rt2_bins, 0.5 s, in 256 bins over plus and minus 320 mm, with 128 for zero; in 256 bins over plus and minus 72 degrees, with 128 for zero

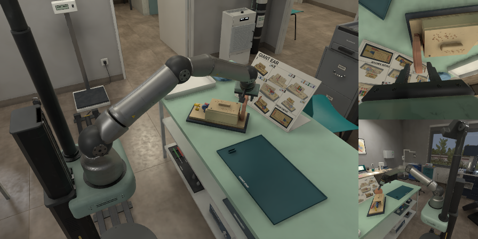R 792 132 176, 35 36 -87, -71 70 0, 45. Base. Camera 48 -720 920, 31 71 -63, 91 -42 -2

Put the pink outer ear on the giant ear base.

0 106 124 152 128 128 128 151 128 128 128
